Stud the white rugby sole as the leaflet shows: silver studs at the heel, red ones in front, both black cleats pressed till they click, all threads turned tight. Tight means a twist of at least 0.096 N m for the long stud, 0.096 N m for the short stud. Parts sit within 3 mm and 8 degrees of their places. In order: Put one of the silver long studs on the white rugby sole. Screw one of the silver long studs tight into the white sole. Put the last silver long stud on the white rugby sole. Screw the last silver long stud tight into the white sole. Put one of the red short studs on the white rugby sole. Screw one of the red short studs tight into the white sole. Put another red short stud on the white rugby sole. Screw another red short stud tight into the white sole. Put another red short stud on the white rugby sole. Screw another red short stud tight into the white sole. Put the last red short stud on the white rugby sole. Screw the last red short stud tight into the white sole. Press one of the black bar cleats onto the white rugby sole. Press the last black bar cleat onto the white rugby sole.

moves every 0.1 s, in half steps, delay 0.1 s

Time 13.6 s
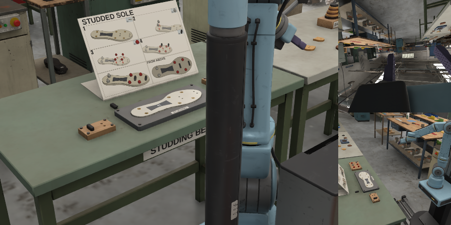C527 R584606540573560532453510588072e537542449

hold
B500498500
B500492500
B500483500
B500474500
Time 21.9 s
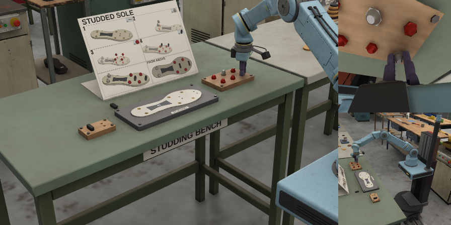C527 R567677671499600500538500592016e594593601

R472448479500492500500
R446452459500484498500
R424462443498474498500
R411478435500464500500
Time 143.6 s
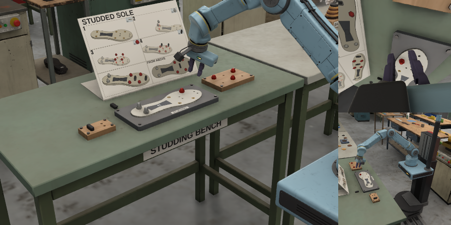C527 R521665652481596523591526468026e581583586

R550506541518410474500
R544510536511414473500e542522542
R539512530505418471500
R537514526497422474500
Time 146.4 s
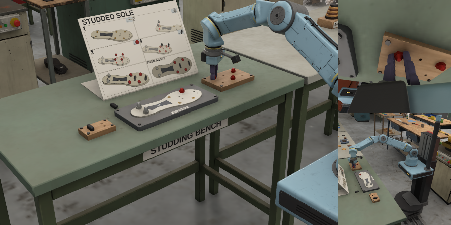C527 R539680666500600500539500592016e589606605

hold
R500488500
R498474498500498500500
R491458489500490500500
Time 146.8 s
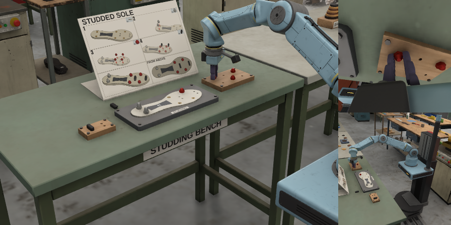C527 R539678666500600500539500592016e589604605

R480450478500480500500
R459450456500462500500
R440460438500444500500
R426476425500432500500
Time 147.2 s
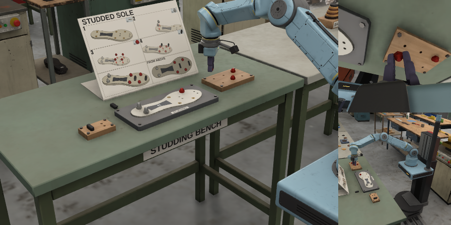C527 R533668659500600500517500598016e586598600

R424490421500428500500e474486477
R422496419500426500500e470494479
R422500419500426500500
R424510425500426500500
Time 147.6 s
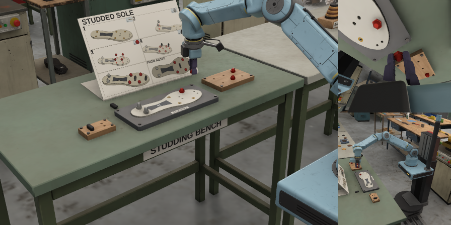C527 R515665642500600500463500593016e579596594

R429518431500426500500
R442526445500432500500
R458530460500440500500
R478530480500456500500
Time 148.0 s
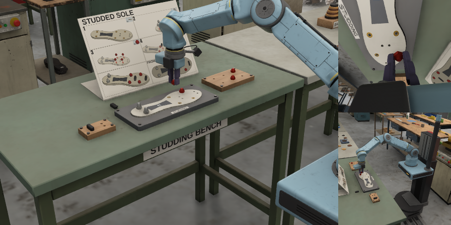C527 R501670628500600500420500560016e571600591

R491526495500472500500
R498516498
hold
R500498500500500502500
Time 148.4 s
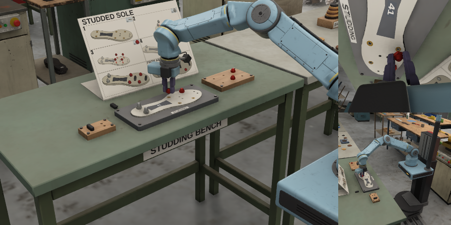C527 R499675626500600500411500545016e570602591

hold
R500500500500500500500
R500502500
R502504502
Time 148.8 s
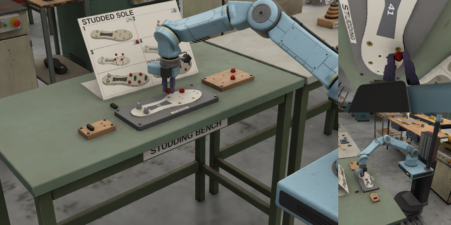C527 R499674626500600500411500545016e570602592

R502508504
R500510504
R500512502
R500510500
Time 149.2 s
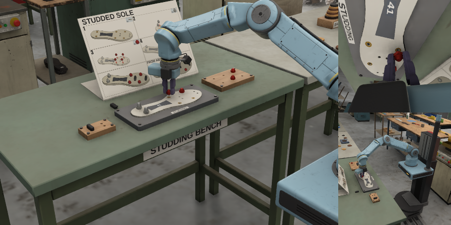C527 R499676627500600500411500545016e570602592

R500508500
R500506500
R500506500
hold
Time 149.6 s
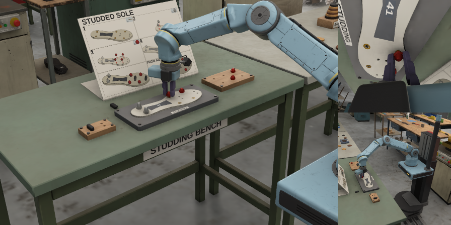C527 R499678627500600500411500545016e570603592

R500502500
hold
hold
R500502498500538500500
R498502496500578500500e495498494
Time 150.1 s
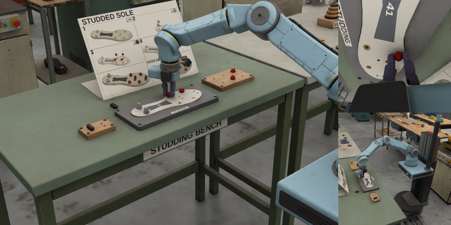C527 R499678626500600500412500548016e570603592

R495502494500594500500
R496502496500598500500
R494502497500600500500
R494502499500600500500
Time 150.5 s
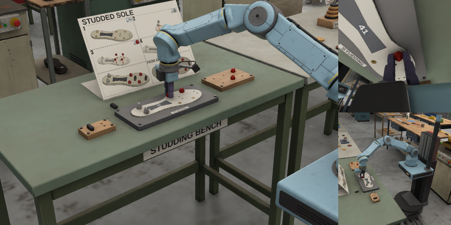C527 R498678625500600500475500597016e567602589

R492502499500602500500
R492502501500604500500
R492502503500604500500
R494502503500604500500e489502491
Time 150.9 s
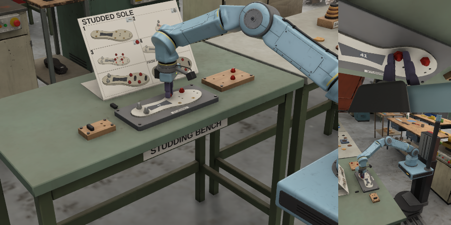C527 R497678625500600500551500586016e563602586

R494502505500604500500
R495502507500606500500
R497502506500606500500
R497502508500606500500
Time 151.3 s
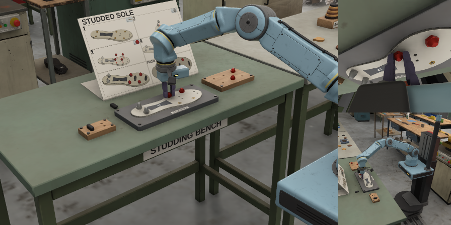C527 R496678626500600500597500522016e560602583

R499502508502604500500
R501502508502604500500
R501500508500604500500
R503500508500606500500e493502493
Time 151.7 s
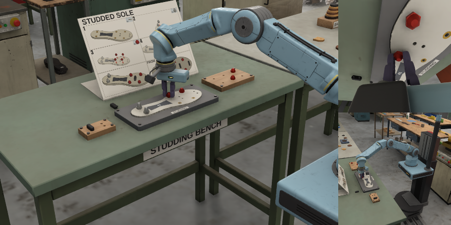C527 R496678628500600500584500445016e557603580

R505500506500604500500
R507500505500602500500
R506500503500592500500
R504500502500572500500
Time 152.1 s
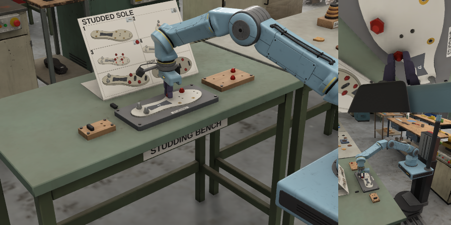C527 R497678629500600500523500403016e556603578

R502500502500538500500
hold
hold
R500500500502500500510
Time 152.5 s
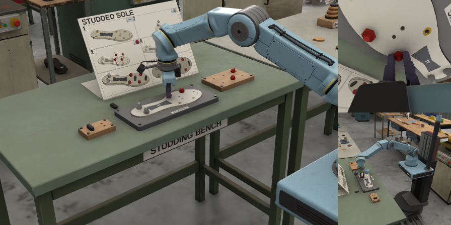C527 R497678629500600500507500400016e555603577

hold
R500500500500500500500
hold
R500500500500494500500
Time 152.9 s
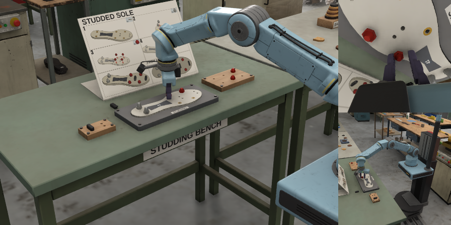C527 R497678629500600500506500400026e555602577

R498500504500478500500
R497498506500454500500
R494498503500424500500
R492498497500404500500
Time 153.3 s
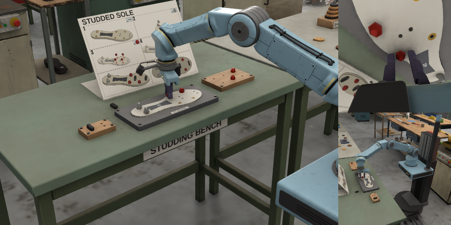C527 R496678630500600500532500405026e556603578

R491500493500394500500
R491500493500394498500
R495500490500394498500
R495500488500394500500e514500515
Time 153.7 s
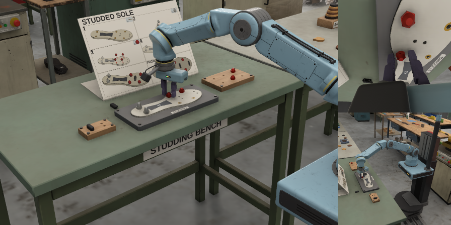C527 R495678628500600500594500466026e557604581

R499500488500390500500
R503500490500390500500
R503500488500392500500
R505500489500392500500
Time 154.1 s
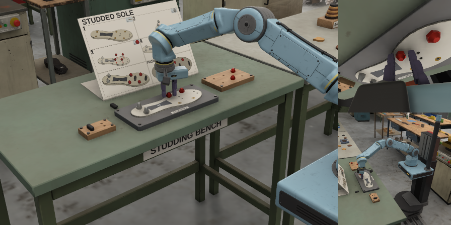C527 R495678626500600500589500547026e561603584

R507500491500394498500
R510500495500394498500
R510500495500394500500
R512500499500396500500
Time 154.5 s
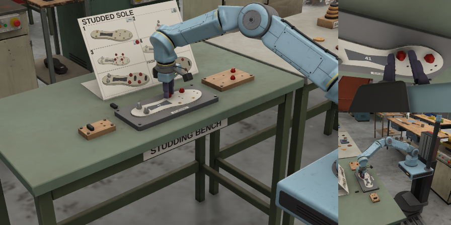C527 R497678624500600500527500596026e564601586

R512500499500394500500e522498520
R510500503500398500500e522502522
R511502505500400500500
R509500505500400500500
